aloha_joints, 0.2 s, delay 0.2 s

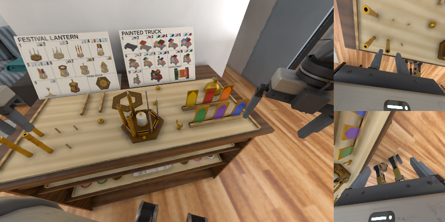R joints 112 55 -96 121 -73 94 -97, 359 -203 194, 0 0 -100, -31 -95 0, 110. L joints 107 113 -91 125 -86 106 -143, 229 463 153, 0 -1 -100, 41 -91 1, 36. Torso joints 355. Base. Head 12 46. Camera 119 17 429, 68 14 -72, 21 -98 0
[1.873, 1.979, -1.581, 2.184, -1.507, 1.855, -2.498, 0.32, 1.963, 0.969, -1.683, 2.112, -1.274, 1.635, -1.686, 1.00, 0.355, 0.000, 0.000, 0.000, 0.209, 0.801]

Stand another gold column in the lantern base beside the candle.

[1.833, 1.990, -1.549, 2.178, -1.504, 1.845, -2.516, 0.32, 1.965, 0.968, -1.681, 2.111, -1.271, 1.637, -1.686, 1.00, 0.354, 0.000, 0.000, 0.000, 0.211, 0.800]
